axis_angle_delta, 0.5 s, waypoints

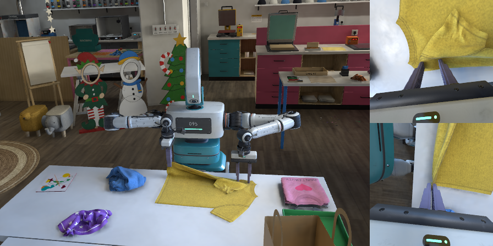R 277 -121 842, -1 0 -100, 100 0 -1, 5. L 304 283 777, 1 0 -100, -1 -100 0, 45. Base. Camera 1930 280 1725, -92 -17 -35, -17 99 -4

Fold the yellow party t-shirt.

right position: 1.8 -0.1 -0.7; rotation: 0.00 1.00 0.00 10.2; gripper: 0.6
left position: -0.1 0.1 -0.3; rotation: 0.08 0.99 0.13 0.4; gripper: 4.5
base: 0.0 0.0 0.0
